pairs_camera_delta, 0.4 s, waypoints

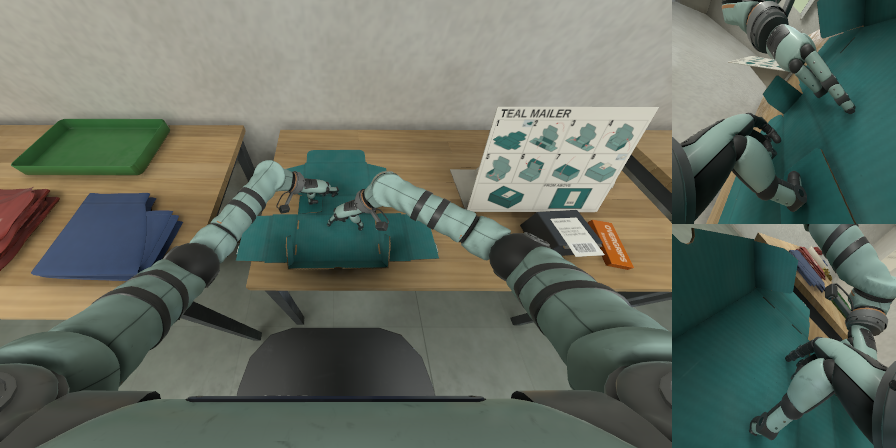R 25 6 688, -1 53 85, -99 -13 8, 59, tips 13 -10 102, 13 87 104, 6 36 62. L -34 -79 734, 26 38 89, -93 33 13, 30, tips 13 -10 91, 13 -69 92, 5 -37 63. Base. Head 0 52. Camera 595, 0 -54 -84

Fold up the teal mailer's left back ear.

R: position x=+3 y=+6 z=+9 rotation rx=-0.3 ry=+1.0 rz=-0.5 grip=-15 thumb thumb_x=+1 thumb_y=+3 thumb_z=+0 index index_x=+1 index_y=-13 index_z=+3 middle middle_x=+0 middle_y=+0 middle_z=+0 | L: position x=-12 y=-23 z=-47 rotation rx=-3.1 ry=+1.7 rz=+1.4 grip=+1 thumb thumb_x=+1 thumb_y=+1 thumb_z=+0 index index_x=+0 index_y=+0 index_z=+0 middle middle_x=+0 middle_y=+0 middle_z=+0 | base forward=+0 left=+0 turn_left=+0.0
